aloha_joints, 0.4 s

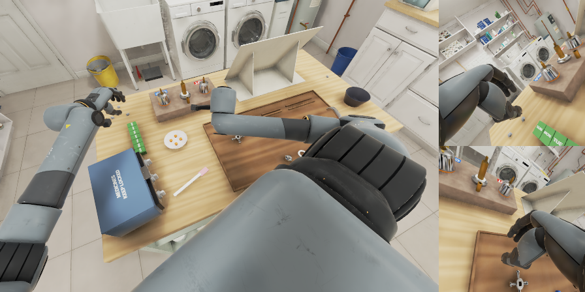R joints -3 62 -24 124 15 -84 90, 481 -366 89, 2 2 -100, 70 -72 0, 35, tips 17 21 124, 26 73 125, 6 73 125, -13 41 67. L joints 51 14 -43 65 48 -29 -5, 744 -79 148, 33 -33 -89, -62 63 -47, 32, tips 17 -23 124, 26 -71 125, 6 -71 124, -15 -71 121. Torso joints 773. Base. Head -40 57. Camera 104 -46 635, 42 -36 -83, -65 -76 0
[0.885, 0.248, -0.743, 1.128, 0.846, -0.508, -0.087, 0.33, 0.017, -0.023, 0.124, 0.026, -0.071, 0.125, 0.006, -0.071, 0.124, -0.015, -0.071, 0.121, -0.046, 1.076, -0.426, 2.170, 0.254, -1.461, 1.575, 0.37, 0.017, 0.021, 0.124, 0.026, 0.073, 0.125, 0.006, 0.073, 0.125, -0.013, 0.041, 0.067, 0.773, 0.000, 0.000, 0.000, -0.703, 0.987]

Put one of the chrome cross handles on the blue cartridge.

[0.885, 0.249, -0.742, 1.131, 0.842, -0.510, -0.084, 0.33, 0.017, -0.022, 0.124, 0.026, -0.071, 0.125, 0.006, -0.070, 0.125, -0.015, -0.071, 0.121, -0.253, 1.052, -0.375, 2.243, 0.152, -1.587, 1.819, 0.37, 0.017, 0.021, 0.124, 0.026, 0.073, 0.125, 0.006, 0.073, 0.125, -0.013, 0.040, 0.067, 0.772, 0.000, 0.000, 0.000, -0.703, 0.987]
